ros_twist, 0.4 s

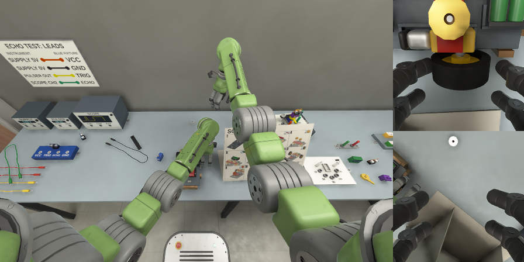R 693 -120 1088, 0 0 -100, 74 -68 0, 57, tips 19 -37 146, 18 37 146, -18 37 146, -18 -37 146. L 523 -51 849, 0 0 -100, 100 -2 0, 60, tips 19 45 146, 18 -32 147, -18 -44 147, -18 45 147. Base. Head 0 52. Camera 110 -1 1604, 62 0 -79, 0 -100 0

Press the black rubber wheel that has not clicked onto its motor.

right_twist: {linear: {x: 0.000, y: 0.000, z: 0.000}, angular: {x: 0.00, y: 0.00, z: 0.00}}
right_gripper: {position: 0.057}
right_thumb: {thumb_x: 0.000, thumb_y: 0.000, thumb_z: 0.000}
right_index: {index_x: 0.000, index_y: 0.000, index_z: 0.000}
right_middle: {middle_x: 0.000, middle_y: 0.000, middle_z: 0.000}
right_ring: {ring_x: 0.000, ring_y: 0.000, ring_z: 0.000}
left_twist: {linear: {x: -0.007, y: -0.011, z: 0.000}, angular: {x: 0.00, y: 0.01, z: -0.50}}
left_gripper: {position: 0.047}
left_thumb: {thumb_x: 0.000, thumb_y: 0.000, thumb_z: 0.000}
left_index: {index_x: 0.000, index_y: 0.001, index_z: -0.004}
left_middle: {middle_x: 0.000, middle_y: 0.000, middle_z: 0.000}
left_ring: {ring_x: 0.000, ring_y: 0.000, ring_z: 0.000}
cmd_vel: {linear: {x: 0.000, y: 0.000}, angular: {z: 0.000}}
head: {pan: 0.00, tilt: 0.00}
